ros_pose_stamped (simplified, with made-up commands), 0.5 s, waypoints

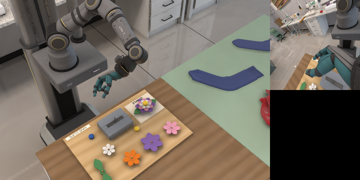R 467 -44 228, 44 -80 -41, -87 -26 -42, 25, tips 13 11 105, 13 62 106, 5 36 62. Base. Camera 1142 -400 1083, -53 42 -74, 63 78 -1
pose: {position: {x: 0.4672, y: -0.0442, z: 0.2279}, orientation: {x: 0.598, y: -0.588, z: 0.521, w: 0.158}}
gripper: {position: 0.0250}
thumb: {thumb_x: 0.0129, thumb_y: 0.0114, thumb_z: 0.1047}
index: {index_x: 0.0133, index_y: 0.0618, index_z: 0.1055}
middle: {middle_x: 0.0049, middle_y: 0.0362, middle_z: 0.0621}
base: {forward: 0.0000, left: 0.0000, turn_left: 0.000}

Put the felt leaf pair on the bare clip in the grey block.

pose: {position: {x: 0.5344, y: -0.1295, z: 0.1802}, orientation: {x: 0.710, y: -0.466, z: 0.514, w: 0.121}}
gripper: {position: 0.0196}
thumb: {thumb_x: 0.0130, thumb_y: 0.0165, thumb_z: 0.1044}
index: {index_x: 0.0128, index_y: 0.0614, index_z: 0.1054}
middle: {middle_x: 0.0049, middle_y: 0.0372, middle_z: 0.0622}
